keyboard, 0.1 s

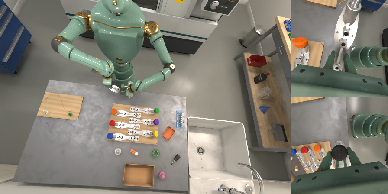R -127 912 426, 0 100 1, 0 -1 100, 47. L -40 1033 415, -58 81 10, 15 -1 99, 27. Base. Camera 1151, 13 93 34, 99 -14 0

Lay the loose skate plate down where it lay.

R> r1 q12 x10 L> x27
